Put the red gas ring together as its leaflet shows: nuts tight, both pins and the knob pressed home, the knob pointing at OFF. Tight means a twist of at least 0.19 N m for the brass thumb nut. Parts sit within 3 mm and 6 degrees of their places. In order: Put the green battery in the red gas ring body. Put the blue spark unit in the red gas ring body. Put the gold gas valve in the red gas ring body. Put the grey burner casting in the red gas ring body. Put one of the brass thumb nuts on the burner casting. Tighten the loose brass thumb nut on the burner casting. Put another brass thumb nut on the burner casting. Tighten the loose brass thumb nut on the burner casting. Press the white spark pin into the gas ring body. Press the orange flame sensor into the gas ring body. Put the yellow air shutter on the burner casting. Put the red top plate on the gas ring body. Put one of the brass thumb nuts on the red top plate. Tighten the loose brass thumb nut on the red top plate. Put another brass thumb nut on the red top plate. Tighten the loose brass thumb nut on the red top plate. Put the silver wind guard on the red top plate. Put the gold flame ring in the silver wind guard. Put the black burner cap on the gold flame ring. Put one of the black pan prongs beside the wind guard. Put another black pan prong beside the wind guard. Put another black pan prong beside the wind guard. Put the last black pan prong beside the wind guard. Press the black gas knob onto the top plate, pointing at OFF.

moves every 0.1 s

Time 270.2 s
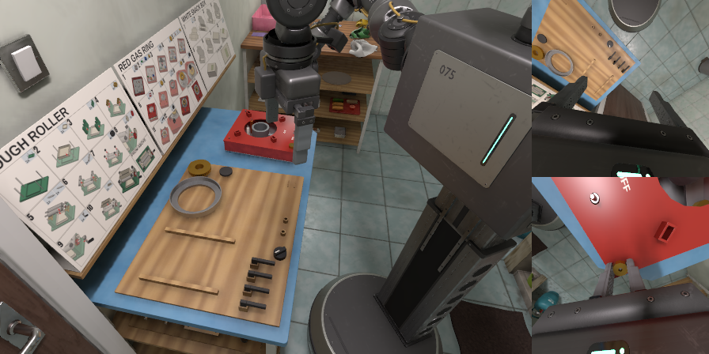C543 R538679527500600500411500545023e574558529 L510577353500600500534500406110e564495313

R501499499500546500500e506505501
R501499499499556500500
R501499499500556500500e508508501
R501499499500556500500
R501499499500556500500
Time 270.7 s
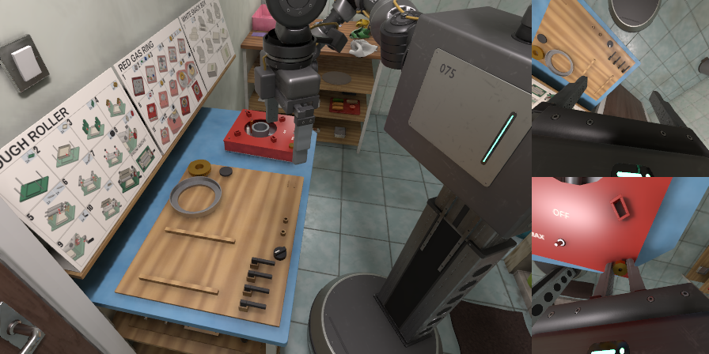C543 R538679527500600500483500599023e577561530 L510577353500600500534500406110e563494313

R501499499500556500500e509506501
R501499499500556500500
R501499499500556500500e508510500
R501499499500557500500
R501499499500556500500
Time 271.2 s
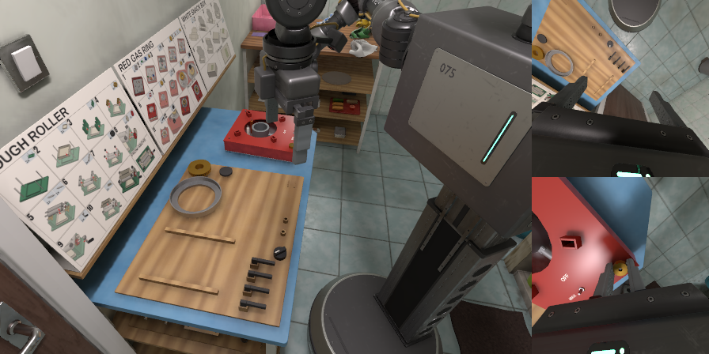C543 R538679527500600500576500564023e581565530 L509577353500600500534500406110e563494313

R501499499500556500500e507509500
R501499499500555500500
R501499499500556500500e508510500
R501499499500556500500e510513499
R501499499500557500500
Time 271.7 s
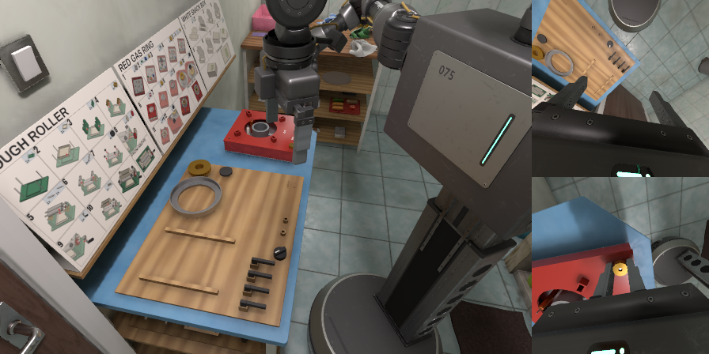C543 R538679527500600500595500467023e586570530 L509577353500600500534500406110e564495313

R500499499500556500500
R501499499500556500500e508510499
R500499499500556500500
R500499499500556500500e509514498
R501499499500557500500
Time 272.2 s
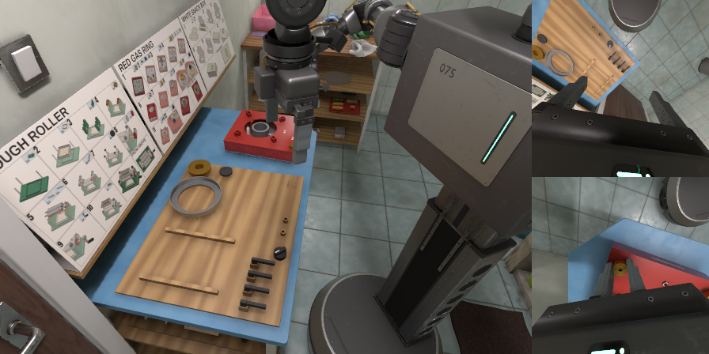C543 R538679527500600500520500402023e589576529 L509577353500600500534500406110e563494313

R501499499500557500500
R501499500500556500500e506511498
R500499499500556500500
R500499499500556500500e507514497
R500499499500552500500
